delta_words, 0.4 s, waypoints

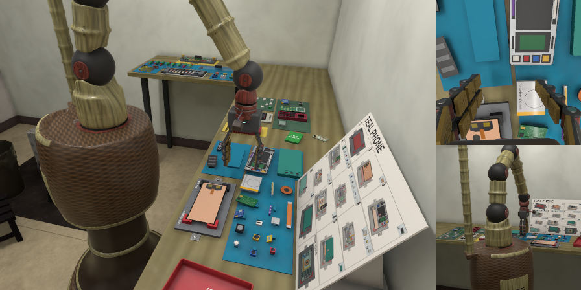R 85 520 777, 0 100 0, 96 0 -29, 84. Camera 577, 1 51 86, 100 -2 0

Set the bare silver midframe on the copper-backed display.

R right 62 down 3 away 74 cw 2
